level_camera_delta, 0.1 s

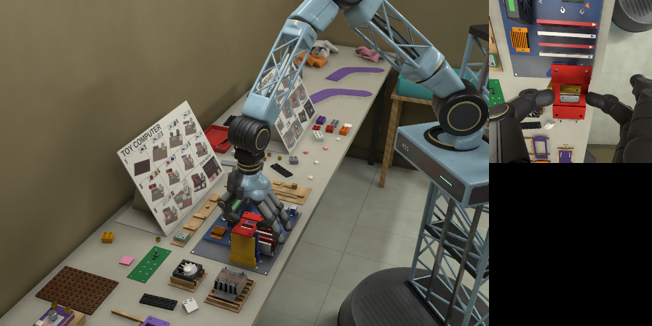R 23 885 1192, 1 100 0, 92 -1 -39, 47, tips 0 -37 159, 30 104 172, 0 33 161, -30 104 172. Camera 1015, 1 50 87, 100 -1 0

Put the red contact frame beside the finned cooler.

R481511452500500501485t500501500i500501500m500496499r500500500
